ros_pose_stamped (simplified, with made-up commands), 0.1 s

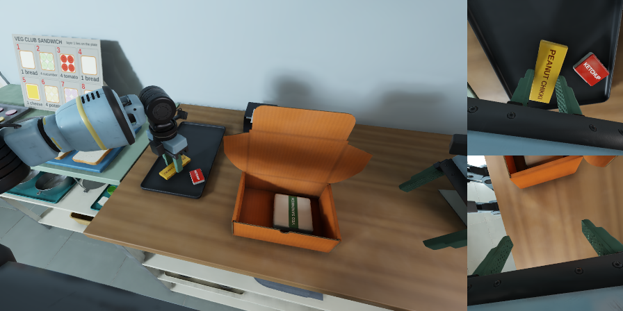R 431 -294 149, 1 35 -94, 100 -1 1, 110. L 536 281 38, -2 2 -100, -42 -91 -1, 35. Base. Camera 176 17 491, 69 14 -71, 20 -98 0
right_pose: {position: {x: 0.4307, y: -0.2938, z: 0.1490}, orientation: {x: -0.700, y: -0.692, z: -0.128, w: 0.121}}
right_gripper: {position: 0.1097}
left_pose: {position: {x: 0.5362, y: 0.2809, z: 0.0383}, orientation: {x: -0.977, y: 0.213, z: 0.012, w: 0.008}}
left_gripper: {position: 0.0352}
base: {forward: 0.0000, left: 0.0000, turn_left: 0.000}

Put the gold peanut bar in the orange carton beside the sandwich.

right_pose: {position: {x: 0.4304, y: -0.2940, z: 0.1492}, orientation: {x: -0.700, y: -0.692, z: -0.128, w: 0.121}}
left_pose: {position: {x: 0.5319, y: 0.2770, z: 0.0821}, orientation: {x: -0.982, y: 0.189, z: 0.013, w: 0.008}}
left_gripper: {position: 0.0314}
base: {forward: 0.0000, left: -0.0002, turn_left: 0.000}
